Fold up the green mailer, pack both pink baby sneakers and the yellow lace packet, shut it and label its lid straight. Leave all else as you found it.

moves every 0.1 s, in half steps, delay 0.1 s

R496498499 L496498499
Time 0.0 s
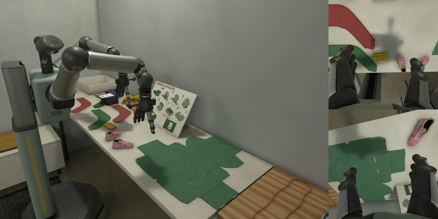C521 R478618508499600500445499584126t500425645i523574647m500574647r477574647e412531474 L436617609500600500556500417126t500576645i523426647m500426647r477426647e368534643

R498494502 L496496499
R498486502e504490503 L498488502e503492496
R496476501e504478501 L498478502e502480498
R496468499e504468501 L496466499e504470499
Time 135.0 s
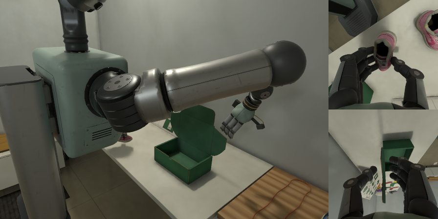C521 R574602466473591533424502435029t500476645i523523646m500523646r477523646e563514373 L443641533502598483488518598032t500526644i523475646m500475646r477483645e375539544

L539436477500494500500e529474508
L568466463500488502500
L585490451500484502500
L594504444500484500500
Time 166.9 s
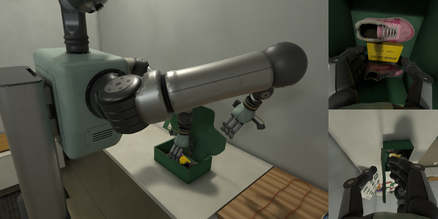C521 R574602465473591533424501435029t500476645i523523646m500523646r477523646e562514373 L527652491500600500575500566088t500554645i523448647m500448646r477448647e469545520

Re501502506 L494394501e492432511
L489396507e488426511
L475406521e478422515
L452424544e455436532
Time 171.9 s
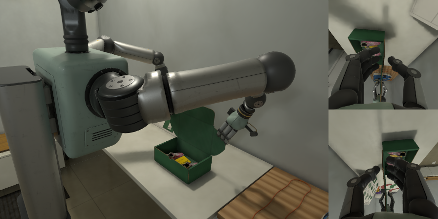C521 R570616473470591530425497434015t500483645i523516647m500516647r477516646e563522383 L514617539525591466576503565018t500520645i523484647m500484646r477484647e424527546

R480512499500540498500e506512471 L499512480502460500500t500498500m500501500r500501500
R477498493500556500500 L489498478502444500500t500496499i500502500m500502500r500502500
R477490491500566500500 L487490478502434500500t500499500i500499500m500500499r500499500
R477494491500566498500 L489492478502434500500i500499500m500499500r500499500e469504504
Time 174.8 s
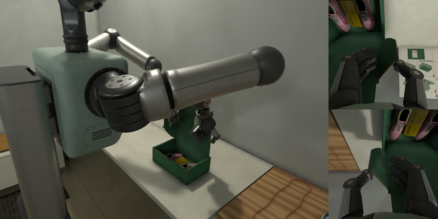C521 R553617472523591533418500557034t500473644i523525647m500525647r477525647e563520384 L511617522536592518454501589040t500530644i523472647m500472647r477472647e426519545

R526500487502436502500t500500501e509508435 L491500525500562500500t500511501i500488500m500488500r500488500e438510514
R528502488502436502500 L492500527498562500500t500507501i500490500m500490500r500490500e450506509
R528498488502436500500 L494498527498564498500r500494500e461508507
R526490485502442500500t500501500 L492490527500558498500e471502504
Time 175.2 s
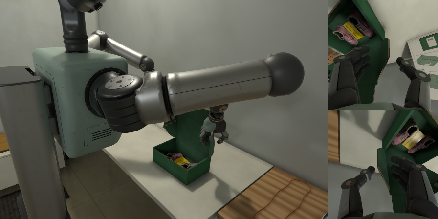C521 R558617470504591541401498513037t500471645i523526647m500526647r477526647e564521371 L509618527540592498500502600066t500543645i523459647m500459647r477459647e414521547

R511454475500470498500 L476456517502530498500e464484499
R501418466500500500500 L465422505500504500500e452468496
R496424473494524511500 L467432502489488505500e466476495
R501450490489540525500 L481460507476482511500
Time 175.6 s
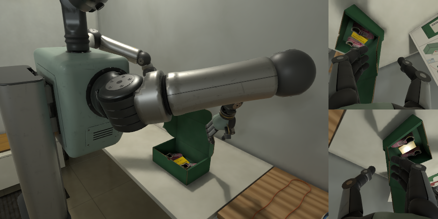C521 R561606464497591541400497498036t500472645i523526647m500526647r477526647e562515363 L505607531540591490517503598069t500544645i523457647m500457647r477458647e404516547

R509472507485548534500 L494484515466482514500
R514482514485552538500 L502496518462482515500
R510482514483552538500 L500498518461482517500
R507478509483552536500 L496494514462482515500
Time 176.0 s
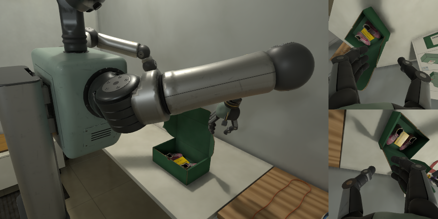C521 R562600466486593533410474536036t500472645i523526647m500526647r477526647e563515369 L503604534533590472501529596069t500544645i523457647m500457647r477458647e406518547

R505476505485552534500 L495494509462482513500
R505476505485550536500e501504524 L495494509462482513500
R509478507485550536500 L501498510462484515500
R511478508485552536500 L507502511462484515500
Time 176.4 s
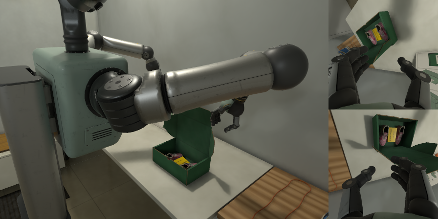C521 R564595467473591530441459570036t500472645i523526647m500526647r477526647e563516374 L502602536529582450484555582069t500544645i523457647m500457647r477458647e411522548

R511480508485552536500 L509504511462482515500
R509478505485550536500 L507506509464482515500
R507476505485550536500 L509506507464482513500
R505478505487550535500 L509506507462482513500
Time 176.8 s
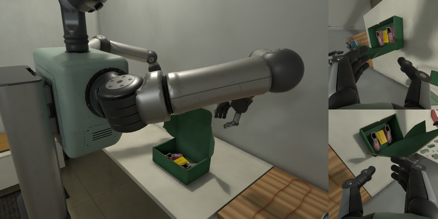C521 R566590470460586533485459590036t500472645i523526647m500526647r477526647e564520376 L504604539528568432467573560069t500544645i523457647m500457647r477458647e419528548

R505480505487550535500 L511508508462482513500
R507480505485550536500 L513510506464482513500
R509478505485552538500e502518498 L516510504462482515500e550544489
R507478505485552536500 L515512506462482515500e546548488
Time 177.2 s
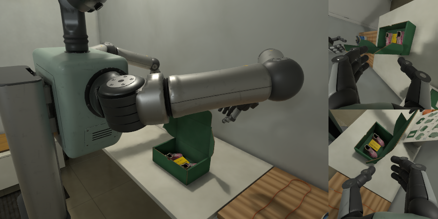C521 R568585471452578541531471591036t500472645i523526647m500526647r477526647e565524374 L507605540532550419453582532069t500544645i523457647m500457647r477457647e429537546

R503482506485550534500 L513512506462484513500e541554483
R501484508487548535500 L511512506462482513500e539560483
R498488512487544533500 L513512506462480515500e539564479
R492498515488538527500 L514510504464482513500e535562477
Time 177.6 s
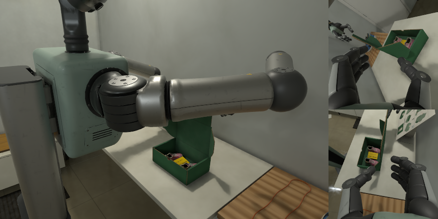C521 R569581474450569551567494574036t500472645i523526647m500526647r477526647e565530370 L511608542539529413441581500069t500544645i523457647m500457647r477457647e436549543

R476522527494522515500 L506504501483492506500e520532487
R465542536499504504500 L497496495502502498500
R470530524 L493494495506504497500
R487512508
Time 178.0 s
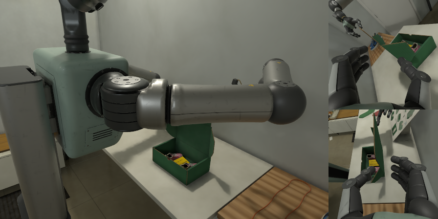C521 R564587480449567554575504566036t500472645i523526647m500526647r477526647e566537371 L513608542542522412438578490069t500544645i523457647m500457647r477457647e437551542

R498500498502500498500
R499498496
hold
hold
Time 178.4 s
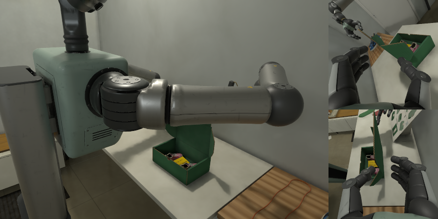C521 R564587481450567555575502566036t500472645i523526647m500526647r477526647e566537371 L512608542541522412439578491069t500544645i523457647m500457647r477457647e437551542

hold
hold
R498498500
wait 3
R472512498502500498500t500504500i500496500m500496500r500496500
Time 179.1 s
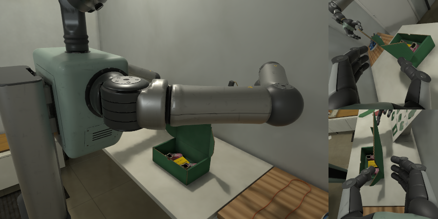C521 R564587481450567555575502566036t500472645i523526647m500526647r477526647e566537371 L512608542541522412439578491069t500544645i523457647m500457647r477457647e437551542

R448526499503498496500t500505500i500494500m500494500r500495500
R451528501503500496500t500505500r500495500
R467522508502500498500t500505500i500494500m500494500r500495500
R480520513t500505500i500494500m500494500r500495500
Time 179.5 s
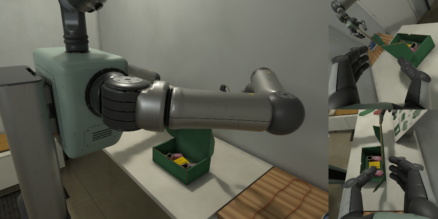C521 R555593482451567556575500566026t500477645i523520647m500520647r477521647e566542368 L512608542541522412439578491069t500544645i523457647m500457647r477457647e437551542

R488518516t500505500r500495500
R488516515503500496500t500506498i500497499m500497499r500497499
R487510508510500487500t500501500m500499500r500499500
R488498496529500468500t500501500r500499500
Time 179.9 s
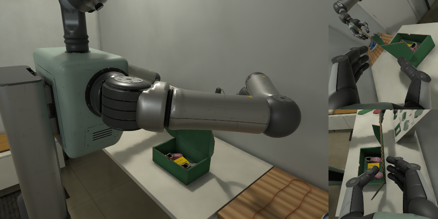C521 R552597485454567558575494566016t500482644i523515646m500516647r477517646e565545369 L512609543541522412439578491069t500544645i523457647m500457647r477457647e437551542

R490490486543500451500e492516414
R490488483545500450500e487518416
R488492484543500453500e484522425
R484500484540500455500e481526433
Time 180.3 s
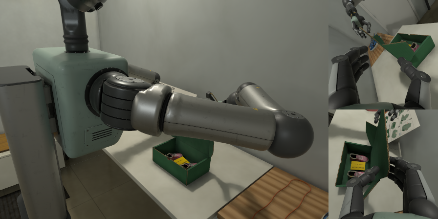C521 R551595483477558578564448557016t500482645i523516646m500516647r477516647e563548351 L512608542541522412439578491069t500544645i523457647m500457647r477457647e437551542

R478506481540500455500i500500501e477532434
R471510476540500455500e474534438
R468512471540500455500
R468514471540500455500
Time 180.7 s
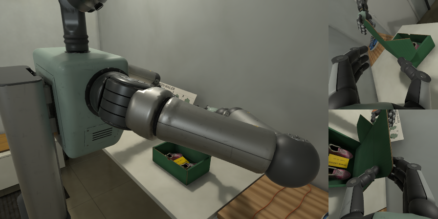C521 R546596479493536593540416536016t500482645i523519648m500516647r477516647e557555337 L512609542541522412439578491069t500544645i523457647m500457647r477457647e437551542

R471518474540500455500t500501500i500497499
R477522479539498453500i500495498
R480528481541498453500
R482530483541500453500i500491497
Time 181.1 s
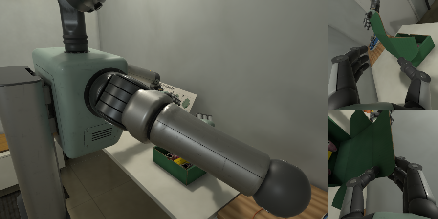C521 R541599475500508600509401508016t500482645i523523649m500516647r477516647e552566332 L512608542541522412439578491069t500544645i523457647m500457647r477457647e437551542

R484532486541500453500i500489496
R487534490541498451500i500486495e485566538
R489536492541498451500i500485495e485566548
R492536497539498453500i500484495
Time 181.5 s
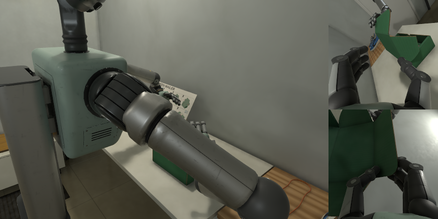C521 R539604472498477597475406477016t500483645i523522648m500516647r477516647e548579339 L512608542541522412439578491069t500544645i523457647m500457647r477457647e437551542

R494534499538498455500i500484495
R496530501536498456500i500484495
R499530504534500458500i500484495
R501526504531498464500i500486495
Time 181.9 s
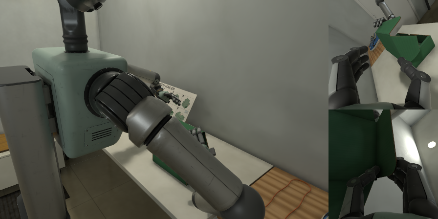C521 R539610472488454588448428454015t500483645i523516647m500516647r477516647e543593350 L512608542541522412439578491069t500544645i523457647m500457647r477457647e437551542

R499522504524498471500
R498514502514498484500
R498506500505498495500
Ri500493497
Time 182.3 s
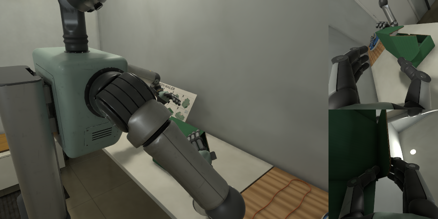C521 R539612473481445581439442446015t500483645i523512645m500516647r477516647e539599357 L512609543541522412439578491069t500544645i523457647m500457647r477457647e437551542

Ri500494498
R498500500495498503500t500498500i500497498m500501500r500501500
R502490500476500527500t500495500i500502499m500505500r500505500e531460466
R504478501455500548500t500491500i500508499m500508500r500508500
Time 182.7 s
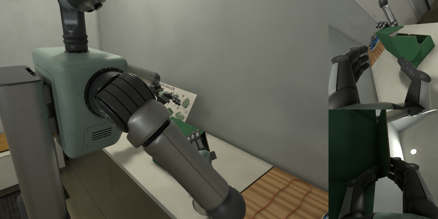C521 R539611473486450585444433451018t500481645i523513645m500517647r477517647e541596353 L512609543541522412439578491069t500544645i523457647m500457647r477457647e437551542

R502474498450498554500t500489500i500511499m500511499r500511500
R498476500455498550500t500488500i500514500m500512500r500512500
R500478502457500549500t500488500i500518500m500512500r500512500
R503478505457500549500t500487500i500521500m500512500r500512500
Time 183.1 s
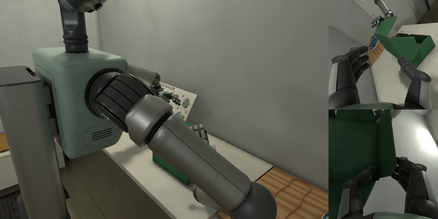C521 R540606474499480598477405480043t500469645i523529645m500530647r477530647e548580339 L512608542541522412439578491069t500544645i523457647m500457647r477457647e437551542

R507478505459500547500t500487500i500522499m500512500r500512500e522434473
R511480508459500547500t500489500i500512500m500510500r500510500
R513482512457498549500t500493500i500502501
R512484514459498549500r500503500
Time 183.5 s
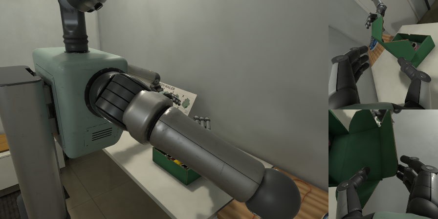C521 R542603476500511599513402511067t500457645i523547645m500542647r477542647e552566334 L512608542541522412439578491069t500544645i523457647m500457647r477457647e437551542

R514482514457500549500i500496501
R515482512457500547500
R511478491467500538500
R509474465476500525500
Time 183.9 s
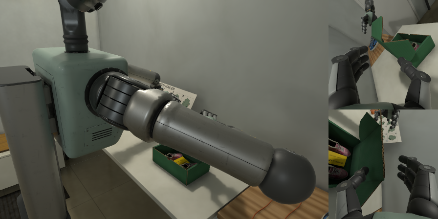C521 R545600477492538592543418538069t500456645i523543646m500543647r477543647e556556335 L512609543541522412439578491069t500544645i523457647m500457647r477457647e437551542

R511470437493496509500
R514470425504488499500
R527486447508472497500
R543500478510456501500e510494515
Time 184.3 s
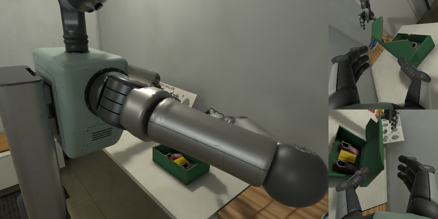C521 R548595464481539590541420543069t500456645i523543646m500543647r477543647e552550324 L512608542541522412439579491069t500544645i523457647m500457647r477457647e437551542

R554512501509446505500e532504559
R557514510509440505500
R552512507507440507500
R548508501507442507500
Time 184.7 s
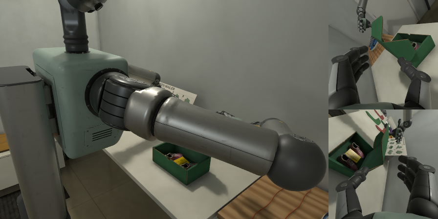C521 R560598464443532576524418552069t500456645i523543646m500543647r477543647e560551342 L513609543541522412438578491069t500544645i523457647m500457647r477457647e437551542

R542508500509446505500
R538510503507452505500
R521530511504470501500
R500552516
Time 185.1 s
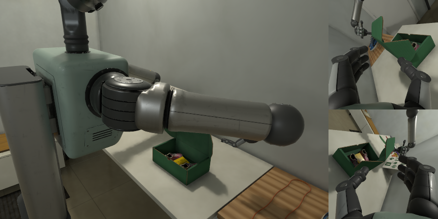C521 R569602465421525555510416553069t500456645i523543646m500543647r477543647e565546371 L512609543541522412439578491069t500544645i523457647m500457647r477457647e437551542

R489546509
hold
hold
hold
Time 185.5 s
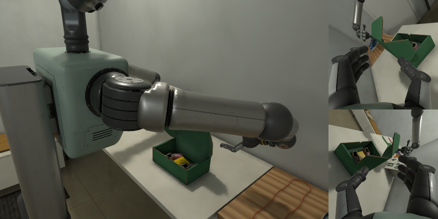C521 R568608466420526555510416553069t500456645i523543646m500543647r477543647e565549374 L512608542541522412439578491069t500544645i523457647m500457647r477457647e437551542

R483500504502500498500 L486502470509498491500
R471498506505502495500 L472502442517498482500
R463496507505502493500 L468496435517500480500
R462496511503502494500 L480494441514500484500e414536508
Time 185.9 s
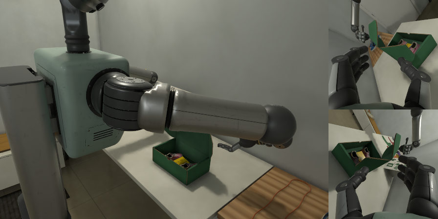C521 R563608468422527556507414551069t500456645i523543646m500543647r477543647e565550370 L509609533545526414447585498069t500544645i523457647m500457647r477457647e421554546

R463500521 L503496450e456526500
R466502530 L525498461500500500500e505518495
R466502530500500502500 L533500464
R465502523e499508506 L525500463
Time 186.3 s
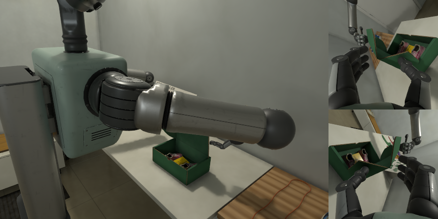C521 R555608473422527556507414551069t500455645i523543646m500543647r477543647e564553370 L512609524545527415449586500070t500545645i523457647m500457647r477457647e416559546

R463498517 L515498464
R465496517 L513496465
R474498517 L514498472t500499500
R477498517 L513498476
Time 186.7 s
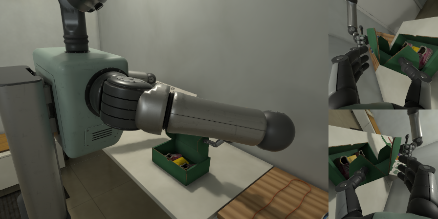C521 R549608477422527556507414551071t500454645i523543646m500543647r477543647e564553370 L516609518545527415449586500071t500546645i523457647m500457647r477457647e415562545

R484500512 L510498483t500498500
Rt500502500 L503498490
hold
Rt500502500 Lt500497501
